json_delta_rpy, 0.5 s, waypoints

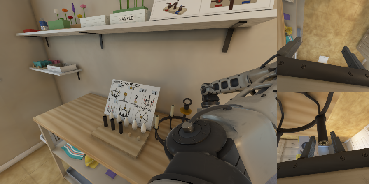R -39 -570 1006, -24 43 -87, -87 -50 0, 40. L 398 66 1327, 0 0 -100, 0 100 0, 110. Base. Head -62 24. Camera 83 -82 1386, 43 -81 -41, -88 -47 0

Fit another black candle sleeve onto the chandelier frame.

{"right": {"position": {"x": 20.9, "y": 8.8, "z": 98.6}, "rotation": {"roll": -1.0, "pitch": -0.7, "yaw": 1.0}}, "left": {"position": {"x": 0.0, "y": 0.2, "z": 0.1}}, "base": {"forward": 0.1, "left": -0.1, "turn_left": 0.0}}
